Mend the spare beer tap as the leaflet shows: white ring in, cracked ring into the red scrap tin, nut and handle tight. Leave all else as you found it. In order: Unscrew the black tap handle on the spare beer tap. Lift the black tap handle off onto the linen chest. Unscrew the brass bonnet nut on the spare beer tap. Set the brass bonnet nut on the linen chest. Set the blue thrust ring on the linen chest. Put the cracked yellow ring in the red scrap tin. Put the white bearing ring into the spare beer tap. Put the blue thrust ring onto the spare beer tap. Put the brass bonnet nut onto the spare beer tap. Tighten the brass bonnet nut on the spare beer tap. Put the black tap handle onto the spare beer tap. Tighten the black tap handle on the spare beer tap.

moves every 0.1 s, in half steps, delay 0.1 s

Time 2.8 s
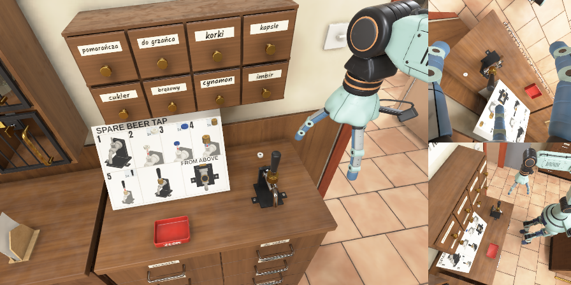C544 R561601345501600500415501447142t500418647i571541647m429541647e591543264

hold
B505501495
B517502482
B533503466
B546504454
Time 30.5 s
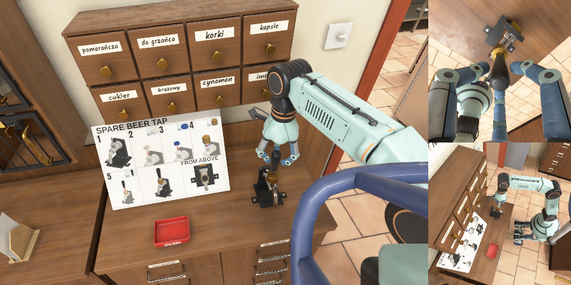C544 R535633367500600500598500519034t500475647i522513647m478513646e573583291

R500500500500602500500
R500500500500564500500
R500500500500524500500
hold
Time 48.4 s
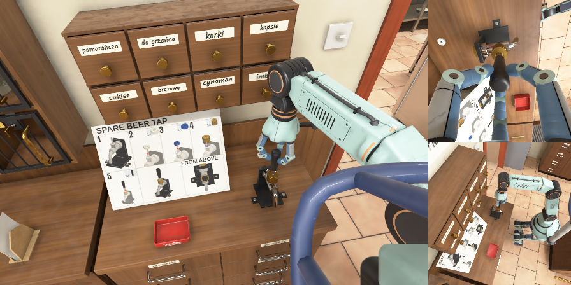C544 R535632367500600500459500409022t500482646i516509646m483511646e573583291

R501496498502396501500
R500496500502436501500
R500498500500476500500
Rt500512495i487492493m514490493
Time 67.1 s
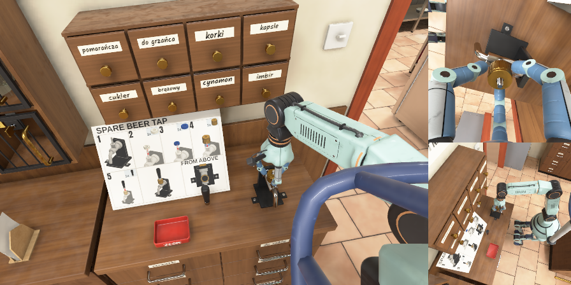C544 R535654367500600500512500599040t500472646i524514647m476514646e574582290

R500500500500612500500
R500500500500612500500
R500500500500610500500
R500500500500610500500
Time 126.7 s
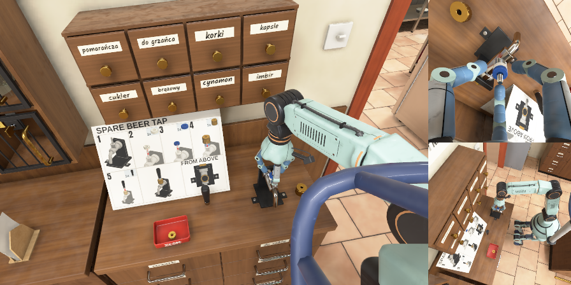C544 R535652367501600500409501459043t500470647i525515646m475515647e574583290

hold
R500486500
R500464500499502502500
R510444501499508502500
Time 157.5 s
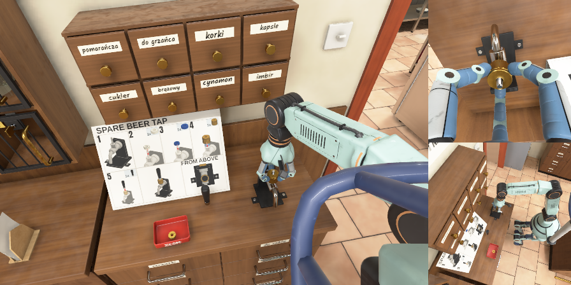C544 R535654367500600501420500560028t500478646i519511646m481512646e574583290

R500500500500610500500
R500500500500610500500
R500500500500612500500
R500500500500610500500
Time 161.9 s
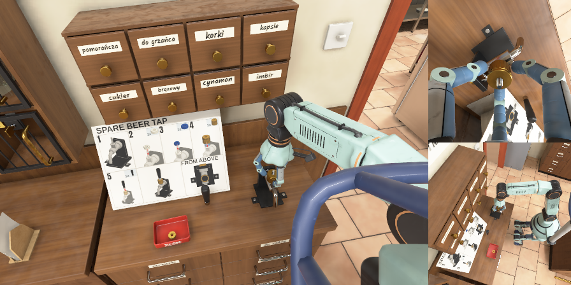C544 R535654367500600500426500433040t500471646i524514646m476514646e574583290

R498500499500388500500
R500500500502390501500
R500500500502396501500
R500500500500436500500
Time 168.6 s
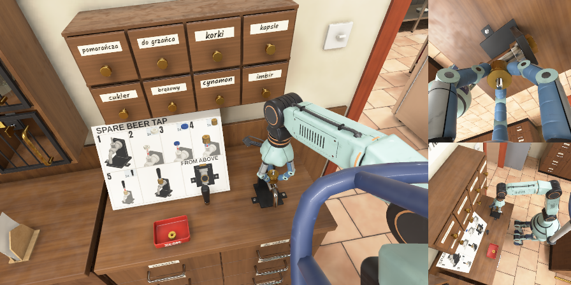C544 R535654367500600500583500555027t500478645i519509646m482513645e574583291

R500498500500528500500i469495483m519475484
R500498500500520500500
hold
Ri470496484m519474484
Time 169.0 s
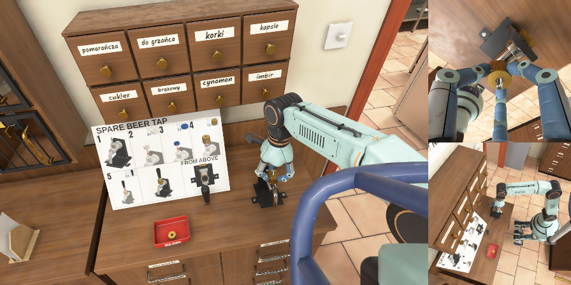C544 R535654367500600500591500540028t500478645i519509646m482513646e573583291

hold
Rt500515493i478494488m518481488
Rt500505498i492499497m506493497
R501498496t500499500i501500500m499500500
Rt500497500i502502500m497501500
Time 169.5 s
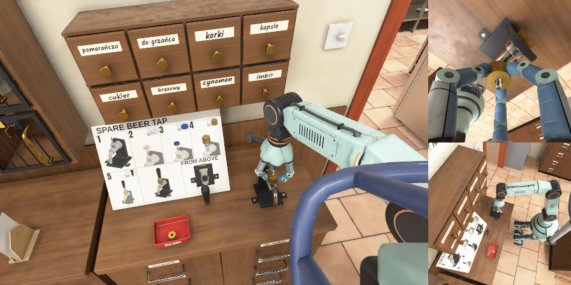C544 R535654368500600500592500539028t500477645i519508645m481514646e573583291

Rt500497500i502502500m496501500
hold
hold
Ri500501499
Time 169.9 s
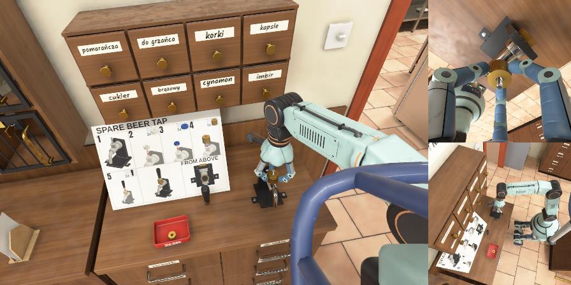C544 R535654367500600500592500539036t500474646i522510646m478515646e574583290

R500496500500496500500
R500480500500478500500i499501499
R500458500500456500500
R498436499500432500500i502501501
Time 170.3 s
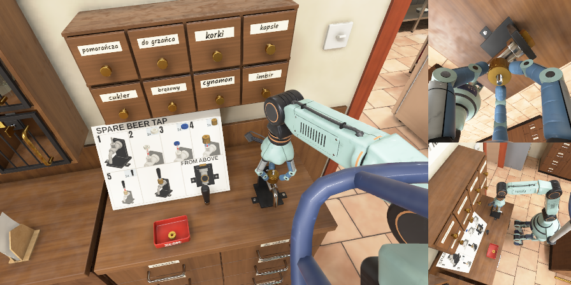C544 R535651367500600500587500549036t500474646i522511645m477515646e574583290

R492424498500414500500t500499500i503502501m499499500
R471442497500408500500t500498500m498499500
R444470497500404500500t500498501i502502501
R423494499500402500500
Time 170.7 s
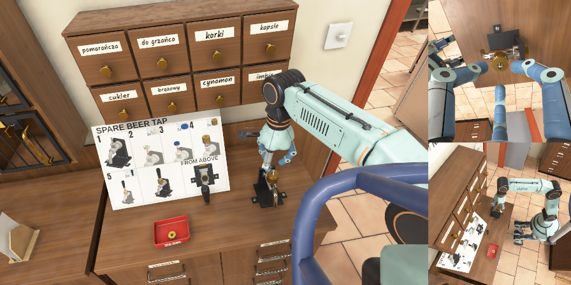C544 R531638367500600501541499591039t500472646i524513646m476515646e573583291

R411506497500404500500
R407510496500404500500
R407510496500404500500
R407512496499404502500
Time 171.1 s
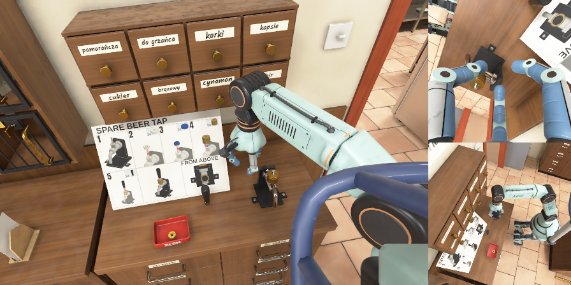C544 R511638366501600500470500595041t500471647i525514647m475514646e564588297

R407518496499402502500
R411524495500404500500
R415530496500404500500
R423542497499404502500
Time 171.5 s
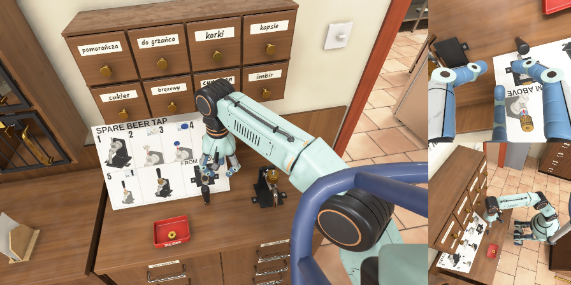C544 R492642365501600500414500551041t500471647i525514647m475514646e552597303

R440550498499408502500
R465548497500424500500
R484540499502446501500
R496522501501472503500
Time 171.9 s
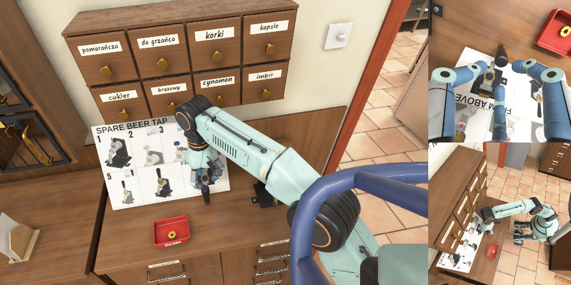C544 R481652364501600500400501492041t500471647i525514647m475514646e543605306

hold
hold
hold
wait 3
R500502500
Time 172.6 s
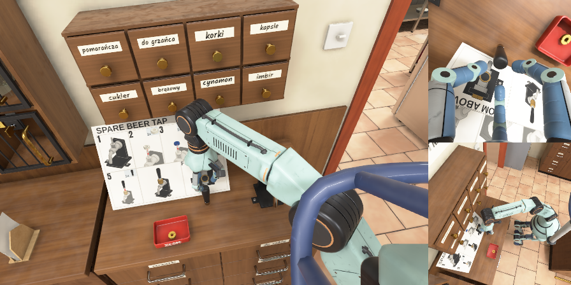C544 R480654365500600500401500484041t500471647i525514647m475514646e543604306

hold
hold
hold
R501520498
R499538496
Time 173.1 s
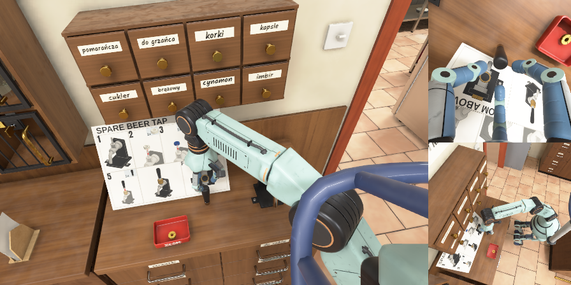C544 R480654365500600500401500484041t500471647i525514647m475514646e543604306

R499544497
R498544499
R500542500
R500536500
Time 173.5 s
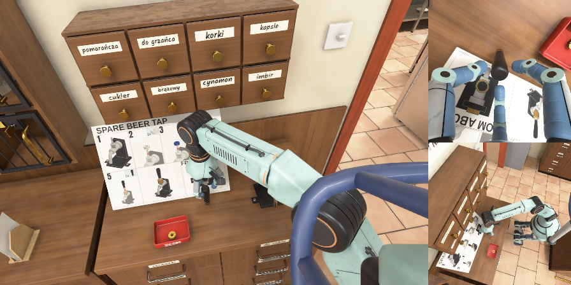C544 R480663364500600500401500484041t500471647i525514647m475514646e544603306

R500520500
hold
hold
hold
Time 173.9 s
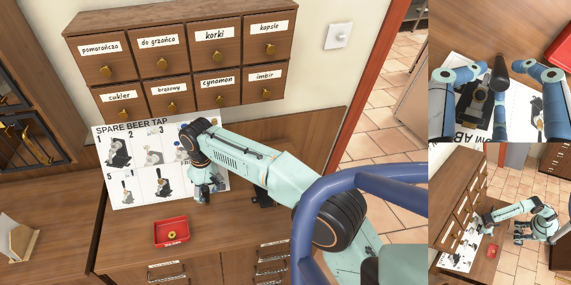C544 R480668364500600500401500484041t500471647i525514647m475514646e544603306

Rt500505500i495498500m503498500
hold
Rt500505500m503498500
Rt500505500i495497500m504498500
Rt500505500i496497500
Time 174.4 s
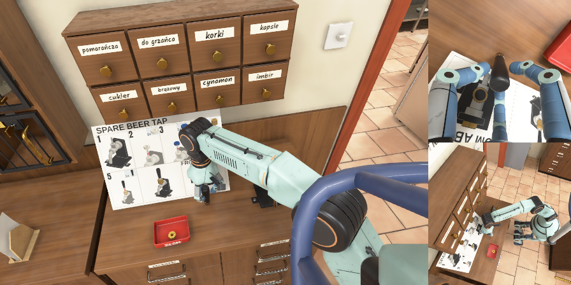C544 R480668364500600500401500484033t500476647i521512647m478513646e544603306

Rt500505500i496497500m503498500
Rt500505500i495497500m504498500
Rt500500499i499500500
Rt500502499i498499499m499500500
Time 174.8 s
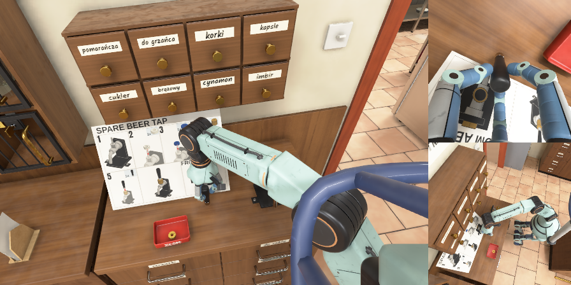C544 R480668364500600500401500484025t500481647i517510648m481511647e544603306

Rt500507497i492495496m506496497
Rt500512496i486491493m511493495
Rt500513495i485490492m514492493
R502490501500498500500t500510496i488492494m511494495
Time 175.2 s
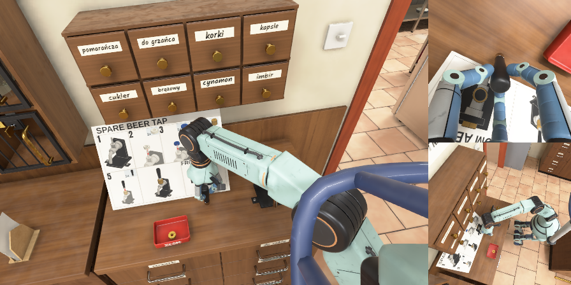C544 R480668364500600500401500484023t500482647i516510647m482510646e544603306

R504472501500496500500t500509496
R515446500500482500500
R529422501500460500500
R542404501500442500500
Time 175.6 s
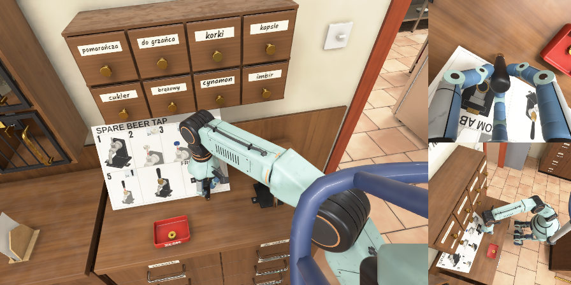C544 R482660364500600500404500474022t500482647i516510647m482510646e545602305

R546396502500436500500t500510495i487491493m512493494
R552396502501432498500t500512495i485490492m514492493
R562402503501428498500t500513494i484489491m516491492
R577416503500426500500
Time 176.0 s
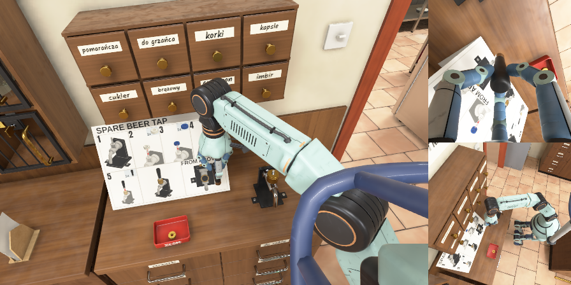C544 R493638365500600501427500431022t500482647i516510647m482510646e550598304

R592432506500426500500
R605452506501426498500
R611472506501428498500
R611486506501432498500
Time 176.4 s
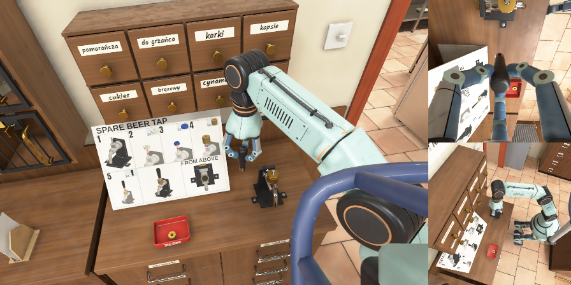C544 R514625366499600500474500403022t500482647i516510647m483510646e560591300

R607494507501434498500
R584506506501442498500
R544524501501458498500
R515528500501474498500
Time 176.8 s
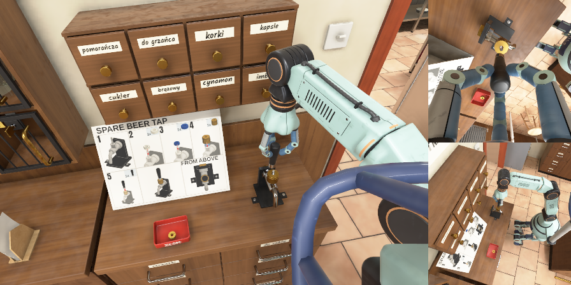C544 R534625367499600500519500402022t500482647i516510647m483510646e572584293

Rt500511495i486490492m513493493
Rt500510495i487491493m511494494
Rt500509496i488492494m510494495
hold
R500506500
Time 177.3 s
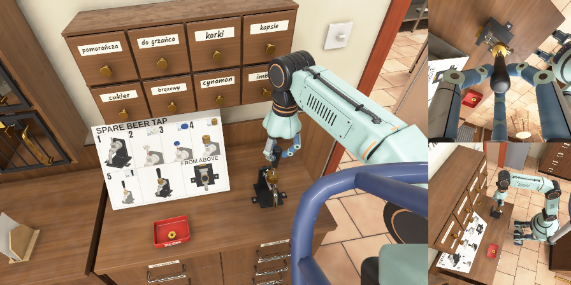C544 R535628367500600500527500404022t500482646i517510647m482511646e573583291

R501514503
R501520503
R501520503
R501514503
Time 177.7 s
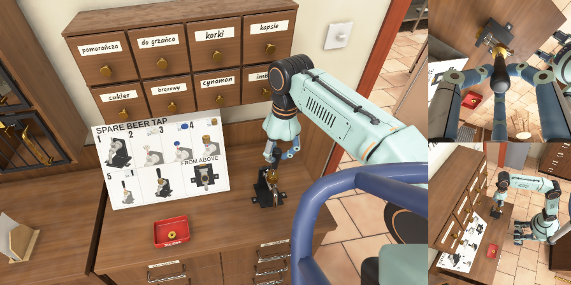C544 R535631367500600500527500404022t500482647i516510647m482510646e573583291

R499506502
hold
hold
R501500498500524500500
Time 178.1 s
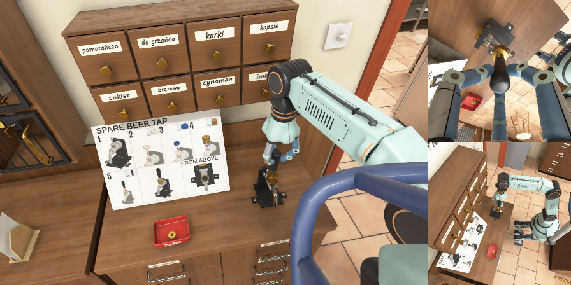C544 R535633368500600500527500404022t500482647i516510647m482510646e573583291

R499500496500550500500i488491493m512493494
R499500497500576500500
R499500497500598500500
R499500497500606500500t500512495i485492492m512493494
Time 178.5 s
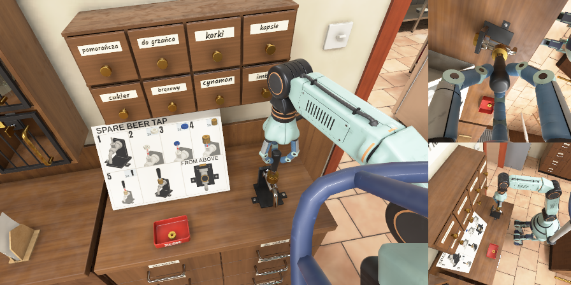C544 R535633367500600500493500400022t500481647i517509647m483510646e573583291

R498500499499608502500t500514494i483491491m514492493
R498500499499608502500t500515493i482490490m515491492
R498500499498608499500
R498500499498610499500
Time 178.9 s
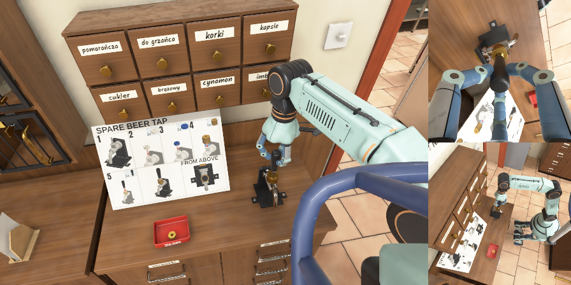C544 R535633367500600501423500436022t500481647i517509647m483510646e573583290

R498500499500610500500
R498500499500608500500
R498500499499608502500
R500500500499610502500
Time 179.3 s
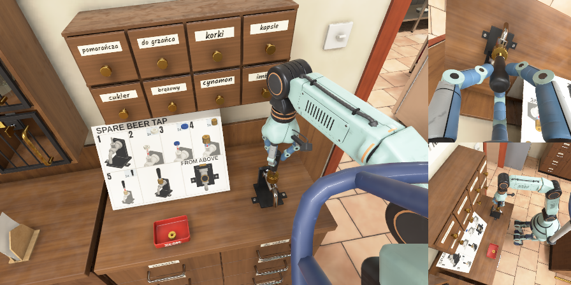C544 R535633367501600500401501512022t500481647i517509647m483510645e573583291

R500500500500608500500
R498500499500608500500
R500500500500608500500
R500500500500608500500
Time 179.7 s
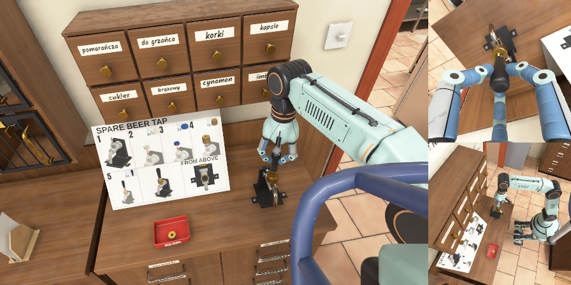C544 R535633367500600500440500580022t500482647i517509647m483510646e573583291

R500500500500608500500
R500500500500610500500
R500500500499608502500i481491490m514490492
R500500500500608500500
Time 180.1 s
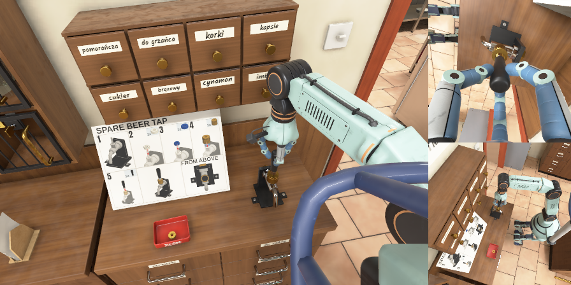C544 R535633367500600500517500599022t500482647i517509647m483510646e573583291

R500500500500610500500
R500500500500610500500
R501500498500608500500
R501500498500608500500
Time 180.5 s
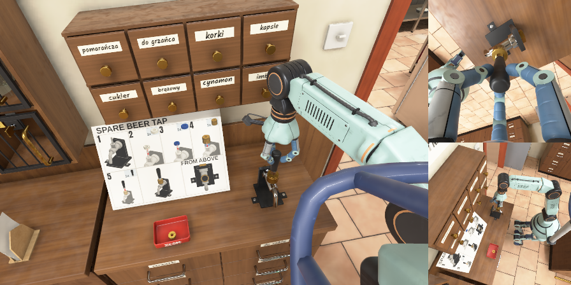C544 R535633367500600500584500555022t500482647i516509647m483510646e573583291

R501500498500608500500
R501500498500610500500
R501500498500608500500
R501500498500608500500
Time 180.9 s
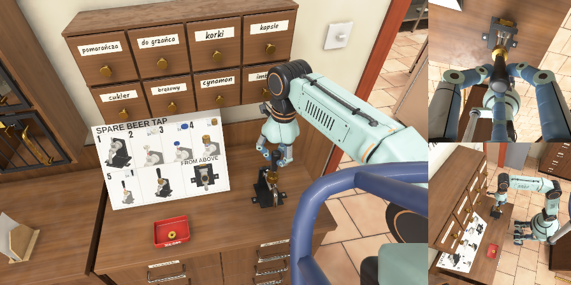C544 R535633367500600501597500477022t500482647i516509647m483510645e573583291

R501500498497600501500
R501500498497562501500
R499500497500524500500
R499500497
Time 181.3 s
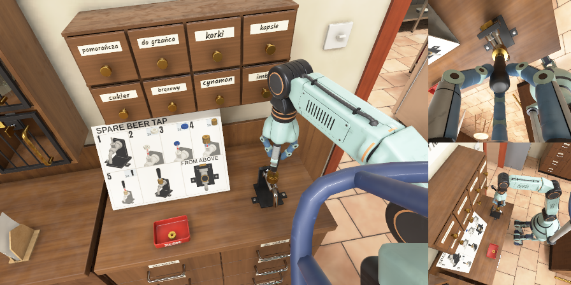C544 R535633367500600500562500422022t500482647i516509647m483510646e573583291

hold
Rt500511495i486492493m511492494
R499500497498496499500t500504498i495497498m504497498
R499500497498494499500t500499500i501501500m499501500
R499500497500488500500t500497500i503502500m497502500
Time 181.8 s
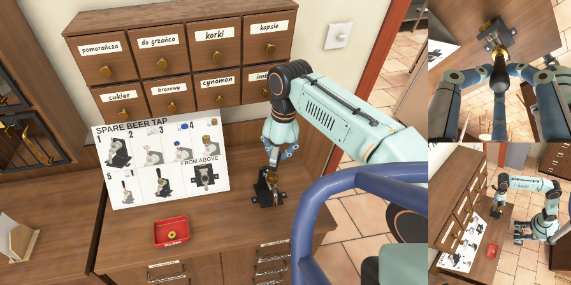C544 R535633367500600500560500420022t500481647i517509647m483510646e573583291

R501500498500476500500t500495500i504503500m496503500
R500500500500442500500
R499500502500408500500m499500500
R500500500500392500500
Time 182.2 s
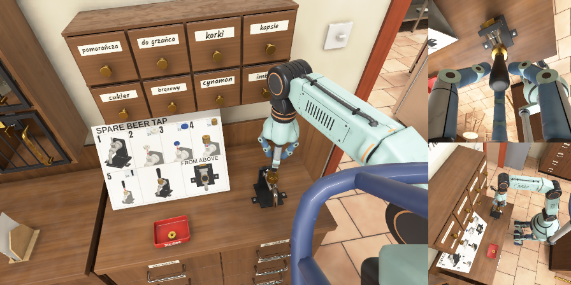C544 R535633367500600500577500436031t500476647i521512647m479512646e573583291

R500500500500390500500t500499500m500500501
R500500500502390501500
R500500500500390500500m499501501
R500500500500388500500
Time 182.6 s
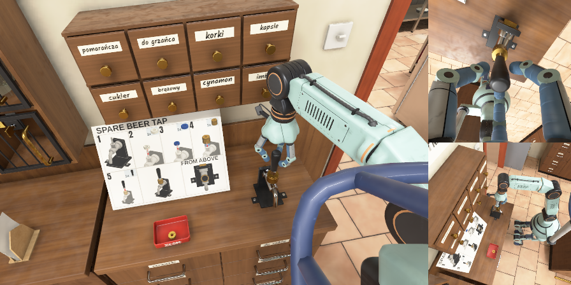C544 R535633367500600500599500512033t500475647i521512647m479512646e573583291

R500500500500388500500
R500500500500390500500
R500500500500390500500
R500500500500388500500
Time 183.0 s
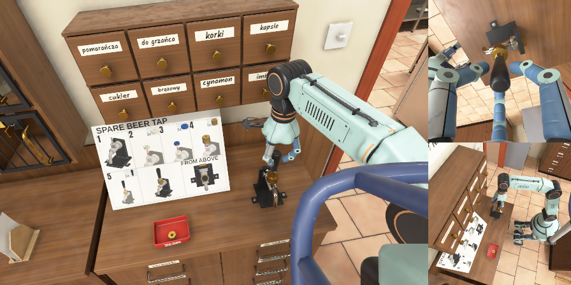C544 R535633367500600500558499582034t500475647i521512647m478512647e573583291

R500498500500390500500
R500498500500388500500
R500500500500390500500
R500500500500390500500
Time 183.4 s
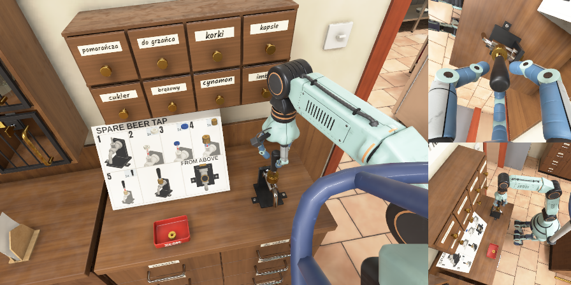C544 R535633367500600500478500598034t500475647i521512647m478512647e573583291

R500500500500388500500
R500500500500388500500
R500500500500388500500
R500500500500390500500
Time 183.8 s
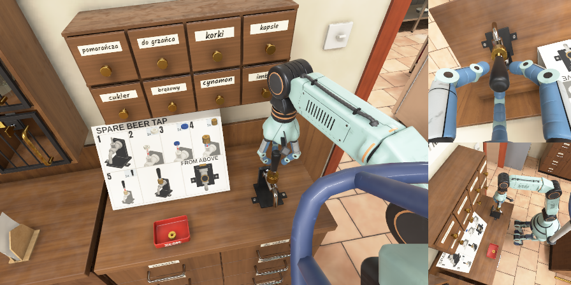C544 R535633367500600500413500549034t500475647i521512647m478512647e573583291

R500500500501390498500
R500500500503390499500
R500500500502388501500
R500500500500388500500
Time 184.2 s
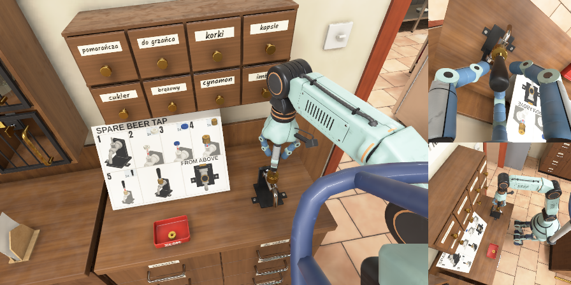C544 R535633367500600500405500470034t500475647i521512647m478512647e573583291

R500500500500388500500
R500500500500390500500
R500500500500390500500
R500500500500390500500
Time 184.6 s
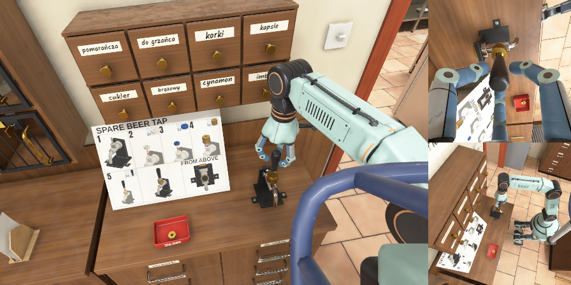C544 R535633367500600500459500409034t500475647i521512647m478512647e573583291

R500500500500396500500
R500498500502436501500
R500500500502476501500
hold
